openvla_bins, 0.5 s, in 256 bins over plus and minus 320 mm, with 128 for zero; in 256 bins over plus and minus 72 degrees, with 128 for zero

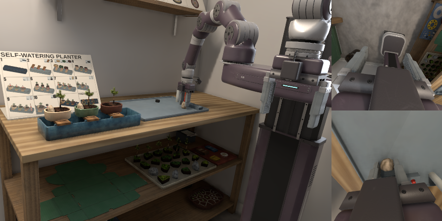R 108 -41 1455, -10 96 27, -65 -26 71, 37. L 266 9 539, -10 96 27, -65 -27 71, 94. Base. Camera 380, 10 -96 -27

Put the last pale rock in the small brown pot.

128 128 128 128 128 128 88 128 128 128 128 128 128 255 128 128 128
